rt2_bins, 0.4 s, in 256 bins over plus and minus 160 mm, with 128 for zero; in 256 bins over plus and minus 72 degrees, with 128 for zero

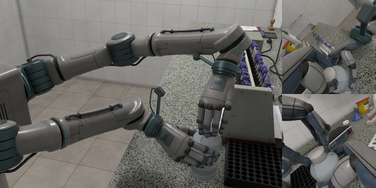R 615 305 97, 57 70 -44, 77 -63 0, 66, tips 16 7 123, 21 88 123, 4 87 123, -13 86 120, -28 81 107. L 606 308 156, 1 1 -100, -12 99 1, 33, tips 16 -26 121, 21 -72 123, 4 -75 124, -13 -68 119, -27 -69 108. Camera 818 -303 589, -49 73 -48, 83 56 0

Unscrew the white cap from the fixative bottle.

0 128 128 128 128 128 128 115 128 128 128 128 128 128 128 128 128 128 128 128 128 128 128 129 127 128 128 128 187 255 129 122 124 128 130 127 128 129 127 128 129 127 128 128 128
